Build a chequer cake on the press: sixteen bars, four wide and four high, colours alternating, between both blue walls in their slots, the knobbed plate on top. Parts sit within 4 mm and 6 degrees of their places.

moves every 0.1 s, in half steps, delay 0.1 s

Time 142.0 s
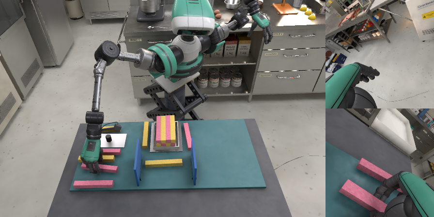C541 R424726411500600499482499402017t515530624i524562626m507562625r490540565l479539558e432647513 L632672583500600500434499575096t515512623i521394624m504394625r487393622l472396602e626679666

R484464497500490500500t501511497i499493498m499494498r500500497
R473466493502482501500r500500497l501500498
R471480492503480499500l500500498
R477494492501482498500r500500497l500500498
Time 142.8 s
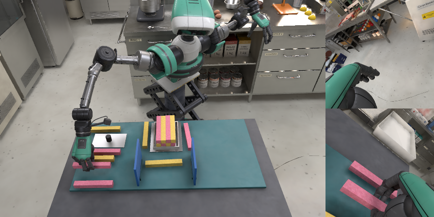C541 R418719409500600500496500400015t515531624i524561625m506561625r490541558l479540553e427655515 L632672583499600500434499575096t515512623i521394624m504394625r487393622l472396602e626679666

R500504500r499501498l500501498
R500516500498498499500
R500530500496498499500
R500532500r500502499
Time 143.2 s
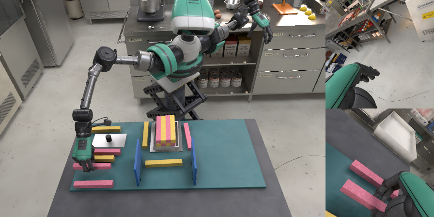C541 R418721409500600499497499400015t515531624i524561625m506561625r490542556l478541551e427655515 L632672583500600500434500575096t515512623i521394624m504394625r487393622l472396602e626679666

R500526500
R498514499
hold
hold
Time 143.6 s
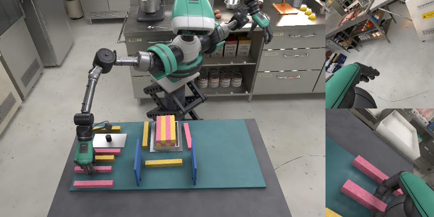C541 R418726408501600498497498400015t515531624i524561625m506561625r490543556l478541551e426657514 L632672583500600500434500575096t515512623i521394624m504394625r487393622l472396602e626679666

hold
Rt500505499i499497499m500498499
R501500498t500501500i500499500m500499500
Rt500499500i500501500m500501500
R500498500t500499500i500502500m500502500
R499494497510500501500t500498500i500503500m500503500
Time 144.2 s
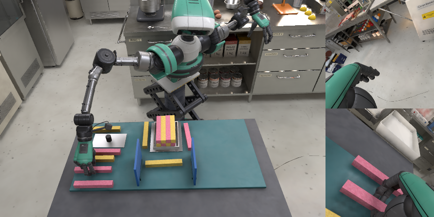C541 R418726408501600498497498400017t515530624i524561626m506562625r490543556l478541551e426657514 L632672583500600500434500575096t515512623i521394624m504394625r487393622l472396602e626679666

R497492497523502501500t500498500i500503500m500503500
R493492496531502502500t500491500i500510500m500509500r500498504l500500502
R490492499534500501500t500486500i500514500m500514500l500499503
R492492506532500498500t500484500i500516500m500516500r500498507l501498506
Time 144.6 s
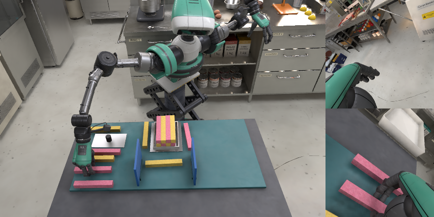C541 R417724408500599512496512401025t515526624i524566626m506566625r490543556l478541551e429660508 L632672583500600500434500575096t515512623i521394624m504394625r487393622l472396602e626679666

R495492513528500499500t500490500r500500504l500499503
R499494527517500500500r500500504
R500498538r500500502l500500502
R501498540i500501500r500500502
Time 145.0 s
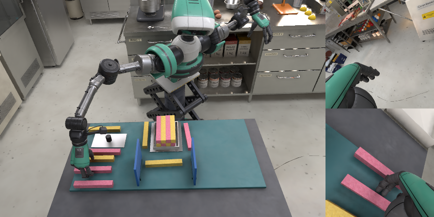C541 R416723412501595532496532405055t515512624i524581626m506582625r490541563l478540556e432663501 L632672583500600500434499575096t515512623i521394624m504394625r487393622l472396602e626679666

R502500537r500500502
R505502523489500501500l500500502e489470538
R508504509478500501500r500499501e490470541
R509506503475500500500r500499501
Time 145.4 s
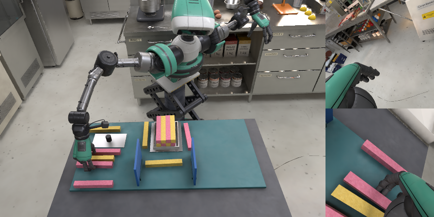C541 R417723419500596526496526404056t515511624i524582626m506582625r490541565l478540558e428655512 L632672583500600500434499575096t515512623i521394624m504394625r487393622l472396602e626679666

R509506503477500500500
R504504501483500500500l501499501
R500502500492500499500
R500500494
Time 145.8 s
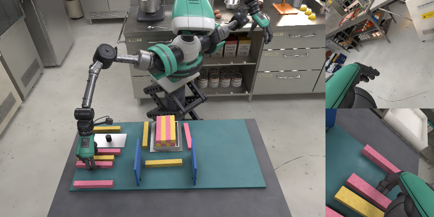C541 R418725419500599512496512401056t515511624i524582626m506582625r490540566l478539560e427653518 L632672583500600500434500575096t515512623i521394624m504394625r487393622l472396602e626679666

R499500489
R498500480
R498500474
R500500481
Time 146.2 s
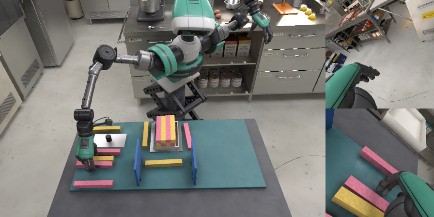C541 R418725416500599512496512401056t515511624i524582626m506582625r490540566l479539560e427655514 L632672583500600500434500575096t515512623i521394624m504394625r487393622l472396602e626679666

hold
hold
hold
hold
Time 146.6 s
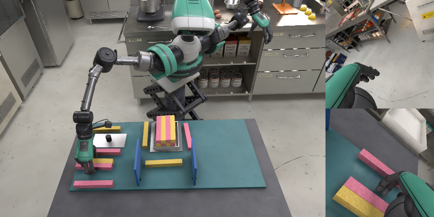C541 R418725414500599512496512401056t515511624i524582626m506582625r490540566l479539560e427656514 L632672583500600500434500575096t515512623i521394624m504394625r487393622l472396602e626679666

R500498506502504501500
R500496513502508501500
R500498513489506501500
R501502509476502502500
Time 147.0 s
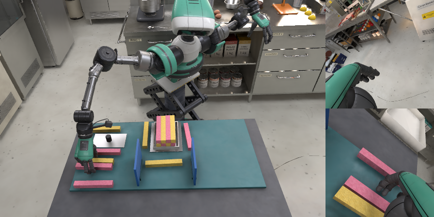C541 R418724415500599511493511401056t515511624i524582626m506582625r490540566l479539560e427653516 L632672583500600500434499575096t515512623i521394624m504394625r487393622l472396602e626679666

R501504504480500502500
hold
R500500500
hold
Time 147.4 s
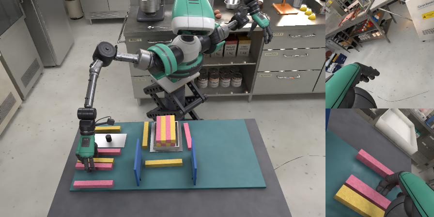C541 R418725416499600500493500400056t515511624i524582626m506582625r490540566l479539560e427652520 L632672583500600500434500575096t515512623i521394624m504394625r487393622l472396602e626679666

Rt500503500i500498500m500497500
R500500500t500508500i500492500m500492500
R500502500t500512500i500488500m500488500
Rt500511500i500488500m500488500
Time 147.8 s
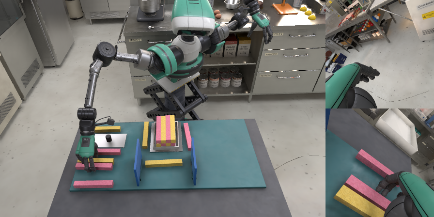C541 R418725416499600501493500400051t515514624i524580626m506579625r490540566l479539560e427652520 L632672583500600500434500575096t515512623i521394624m504394625r487393622l472396602e626679666

Rt500502500i500499500m500499500
Rt501506499i499499499m500499499r500501498l500501498
Rt501511498i499498499m500498498r500500497l501500497
Rt501510498r500500497l501500497
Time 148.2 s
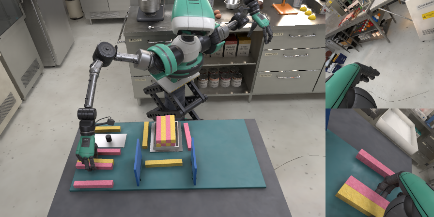C541 R418725416499600501493501400039t515520624i523574625m506574625r490540565l479539558e427652520 L632672583500600500434500575096t515512623i521394624m504394625r487393622l472396602e626679666

Rt501511498i500493499m500493499r500500497l501500497
Rm500493499r500500497
R500498500i500493499r500500497l500500498
R500490500t500510498r500500497l500500498
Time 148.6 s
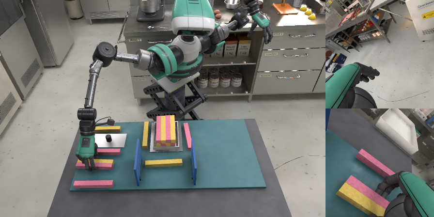C541 R418725416499600501493501400034t515522624i524571625m506571625r490540561l479539555e427652520 L632672583500600500434500575096t515512623i521394624m504394625r487393622l472396602e626679666

R502480501t500511498i499494499m500494498r500500497l500500498
R508468501l500501498
R515466501500498500500r500501498l500501498
R523476501499496497500m500495499
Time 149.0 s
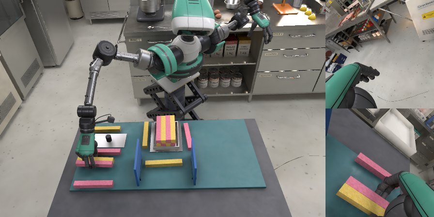C541 R420720416499600501493500400033t515522624i524570625m506571625r490540558l479540553e427650521 L632672583500600500434500575096t515512623i521394624m504394625r487393622l472396602e626679666

R527488501r500501498l500501499
Rr499501499l500501499
R506498500r499501499
Rr499501499l500501499
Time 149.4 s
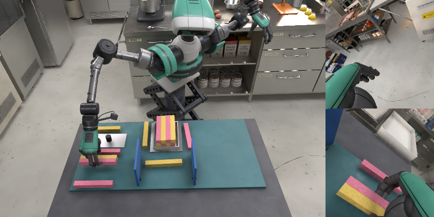C541 R423718416500600500494500400033t515522624i524570625m506571625r490541557l478541551e427649521 L632672583500600500434499575096t515512623i521394624m504394625r487393622l472396602e626679666

Rr500502499
hold
hold
hold
Ri500495499
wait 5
R500514500501500503500
R500530500502500505500
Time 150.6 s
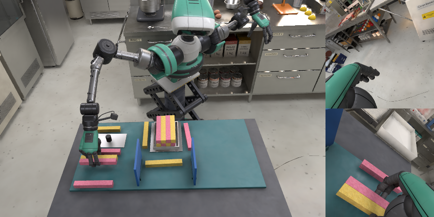C541 R423718416500600500494500400033t515522624i524570625m506571625r490543556l478542551e427649521 L632672583500600500434500575096t515512623i521394624m504394625r487393622l472396602e626679666

R500534500
R501526498
R500512500
hold
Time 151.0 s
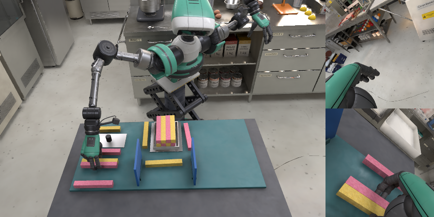C541 R423725416498600501494501400033t515522624i524570625m506571625r490543556l478542551e428650519 L632672583500600500434499575096t515512623i521394624m504394625r487393622l472396602e626679666

hold
hold
hold
R501500498t501508499i499496500m500496499
Rt500503500i500499500m500499500
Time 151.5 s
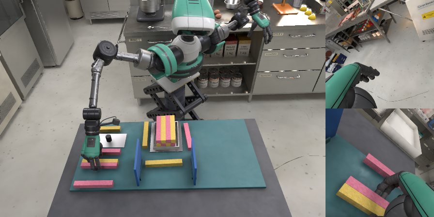C541 R423725416498600501494501400033t515522624i524570625m506571625r490543556l478542551e428650519 L632672583500600500434500575096t515512623i521394624m504394625r487393622l472396602e626679666

Rt500499500i500501500m500501500
R500498500t500499500m500501500
R498498499503498499500t500498500i500502500m500502500
R496496499504498495500t500498500i500502500m500502500
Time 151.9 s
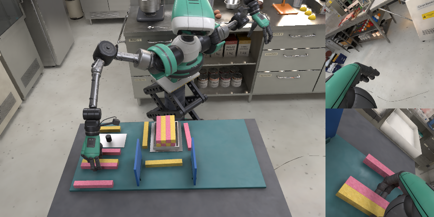C541 R423725416498600502495502400038t515520624i524572626m507573625r490543556l478542551e427651519 L632672583499600500434500575096t515512623i521394624m504394625r487393622l472396602e626679666

R494494500514500496500t500495500i500506500m500506500r500499501l500499501
R489492502524500498500t500488500i500511500m500511500r500499502
R492490506530500500500t500484500i500515500m500515500r500498506l501498505
R495492513528500499500t500485500i500515500m500515500r500499504l501499503
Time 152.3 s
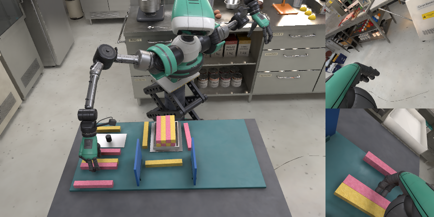C541 R422724417500599517495517402059t515509625i524583626m507583626r490542558l478541552e428654514 L632672583500600500434500575096t515512623i521394624m504394625r487393622l472396602e626679666

R500494532517500500500r500499507l501499506e506486500
R503496546506500500500l500499504
R503498552r500499504l500499504
R501500545498500499500l500500502
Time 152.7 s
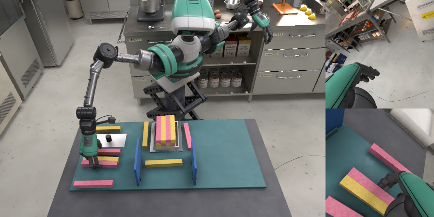C541 R422723425501597524495524403078t514500624i524593626m507593626r490541565l478539558e428650518 L632672583500600500434500575096t515512623i521394624m504394625r487393622l472396602e626679666

R502504518487500500500r500500501
R504510495475500500500
R509512492468500502500
R510508501468500502500
